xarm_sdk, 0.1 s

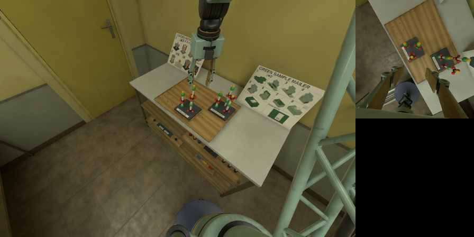R 627 375 333, 2 1 -100, 56 -83 0, 80. Base. Camera 47 241 784, 54 25 -80, 42 -91 0
arm.set_servo_cartesian([627.5, 375.2, 332.9, 179.8, -1.2, 34.3])
arm.set_gripper_position(387)
base.move(0.0, 0.0, 0.0)

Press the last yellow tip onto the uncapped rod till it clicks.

arm.set_servo_cartesian([622.0, 371.5, 333.1, 179.9, -0.1, 34.3])
base.move(-0.1, 0.0, 0.0)
